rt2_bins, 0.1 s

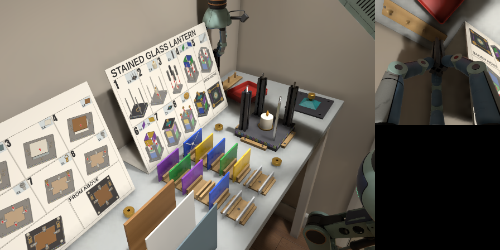R 568 -204 956, 0 0 -100, 16 99 0, 17, tips 0 -14 145, 15 7 146, -17 8 146. Base. Camera 158 774 1396, 39 -71 -58, -89 -46 -3

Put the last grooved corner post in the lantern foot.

0 125 127 142 128 128 128 250 128 128 128 128 129 128 128 129 128 128 128 128
